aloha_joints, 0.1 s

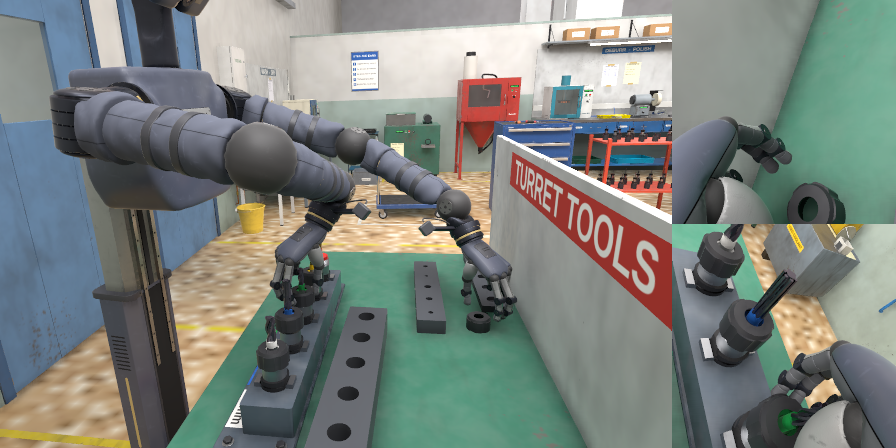R joints 83 14 -108 101 101 -102 -143, 358 -83 118, 0 0 -100, -62 -79 0, 43, tips 15 17 124, 24 74 125, 6 75 125, -10 41 63, -21 39 57. L joints 73 13 -99 44 97 -32 -14, 705 65 51, 0 0 -100, -76 65 0, 66, tips 15 -6 124, 23 -87 126, 6 -87 126, -10 -40 66, -22 -39 59. Torso joints 810. Base. Camera 646 -811 494, -27 92 -29, 96 27 -4
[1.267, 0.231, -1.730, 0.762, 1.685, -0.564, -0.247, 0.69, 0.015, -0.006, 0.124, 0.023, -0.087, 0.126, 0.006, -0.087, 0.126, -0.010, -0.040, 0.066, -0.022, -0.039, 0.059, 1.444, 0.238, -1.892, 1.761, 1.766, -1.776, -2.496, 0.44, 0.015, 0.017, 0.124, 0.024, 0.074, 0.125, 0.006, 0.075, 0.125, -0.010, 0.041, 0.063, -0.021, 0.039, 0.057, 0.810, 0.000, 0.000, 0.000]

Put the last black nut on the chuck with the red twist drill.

[1.265, 0.229, -1.729, 0.758, 1.686, -0.564, -0.251, 0.69, 0.015, -0.006, 0.124, 0.023, -0.087, 0.126, 0.006, -0.088, 0.126, -0.010, -0.040, 0.066, -0.021, -0.040, 0.059, 1.416, 0.310, -1.847, 1.714, 1.872, -1.691, -2.268, 0.29, 0.017, 0.037, 0.120, 0.022, 0.063, 0.123, 0.006, 0.064, 0.122, -0.010, 0.041, 0.061, -0.020, 0.040, 0.055, 0.811, 0.000, 0.000, 0.000]
